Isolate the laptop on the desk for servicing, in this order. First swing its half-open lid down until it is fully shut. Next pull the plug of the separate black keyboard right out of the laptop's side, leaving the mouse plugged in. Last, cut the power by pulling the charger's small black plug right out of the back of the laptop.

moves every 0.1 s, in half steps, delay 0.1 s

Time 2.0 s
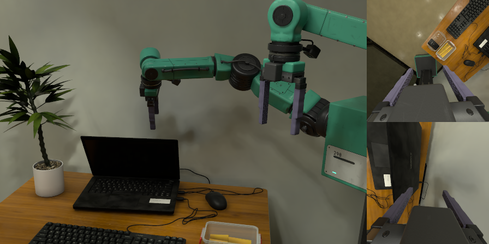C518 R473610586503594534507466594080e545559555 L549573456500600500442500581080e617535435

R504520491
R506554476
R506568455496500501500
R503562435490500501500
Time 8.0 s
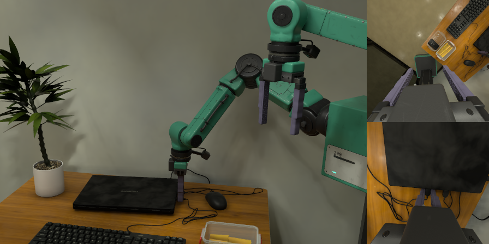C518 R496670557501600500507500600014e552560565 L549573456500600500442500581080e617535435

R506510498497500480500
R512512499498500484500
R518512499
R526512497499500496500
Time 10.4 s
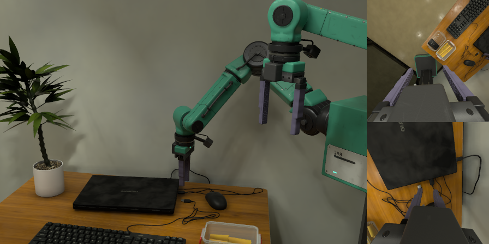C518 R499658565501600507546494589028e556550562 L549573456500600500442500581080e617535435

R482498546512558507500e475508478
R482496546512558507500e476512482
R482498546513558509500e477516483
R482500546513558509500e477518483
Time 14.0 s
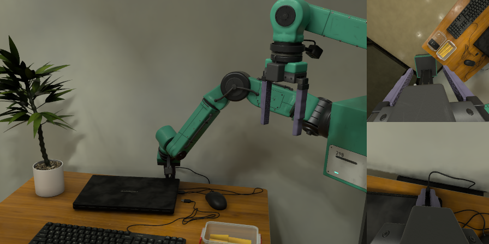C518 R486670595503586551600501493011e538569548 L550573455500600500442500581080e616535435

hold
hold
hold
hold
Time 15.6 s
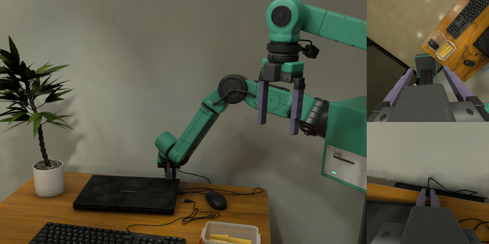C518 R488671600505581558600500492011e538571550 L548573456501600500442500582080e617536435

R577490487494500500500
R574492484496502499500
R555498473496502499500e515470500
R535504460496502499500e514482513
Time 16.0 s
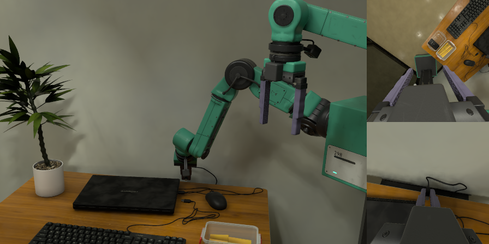C518 R503669596504583555600500492011e542560548 L549573455500600500442500581080e617535435

R518508454496500499500e510492514
R508506454e504500505
R504502470
hold
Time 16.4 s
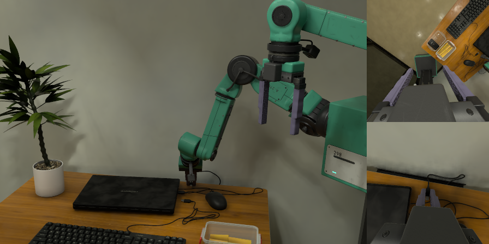C518 R506671587504585553600500492011e544557550 L549573456501600500442500581080e617535435

hold
hold
hold
hold
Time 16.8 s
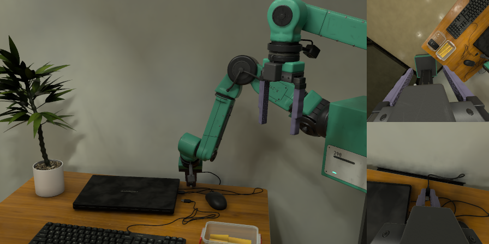C518 R506671587505585553600500492011e544557550 L549573456500600500442500581080e617536435

hold
R502498499
hold
hold
R502500499
R502502499500500500517
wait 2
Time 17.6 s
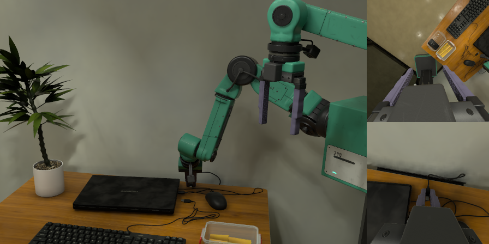C518 R506671587505585553600500492011e543557550 L549573456500600500442500581080e617536435

R500500500
R502498499
R500474485e513486511
R500450471501500502506e525470516
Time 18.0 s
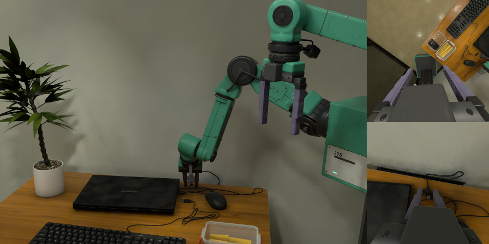C518 R506671586505585553600500492028e544557550 L549573456500600500442500581080e617536435

R502438462e530468519
R502436460500500500515e532476525
R501436456e531484531
R500436454499502498521e527486522
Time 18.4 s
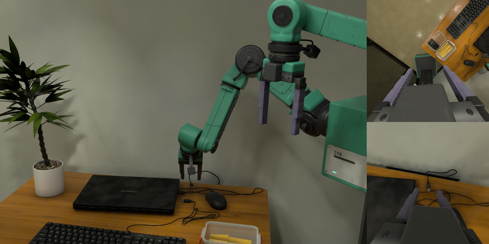C518 R505659579503585553600501492049e550550554 L549573456500600500442500581080e617535435

R500434454e524490518
R501436456e520492513
R500460471502500499500e510496506
R503484489
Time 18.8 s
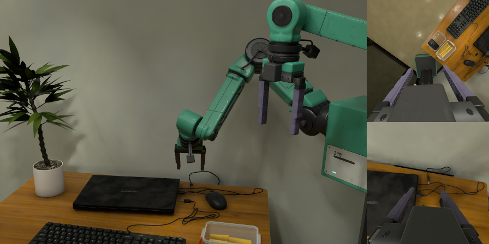C518 R505646569504585552600500492070e557547558 L549573456501600500442500581080e617536435

hold
R502500501
hold
hold
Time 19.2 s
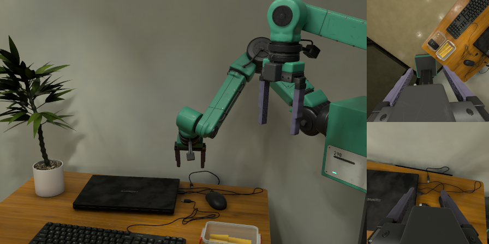C518 R505644568504585553600500492070e557547559 L549573456501600500442500581080e617536435

hold
hold
hold
hold
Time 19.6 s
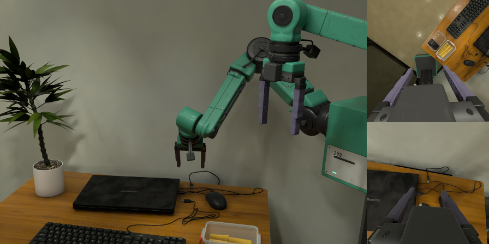C518 R505644568504585553600500492070e557547558 L549573456500600500442500581080e617536435

hold
hold
hold
hold
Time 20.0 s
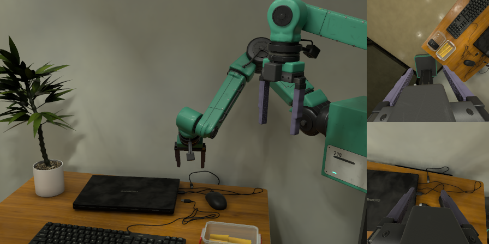C518 R505644568504585553600500492070e557547559 L549573456500600500442500581080e617536435

done
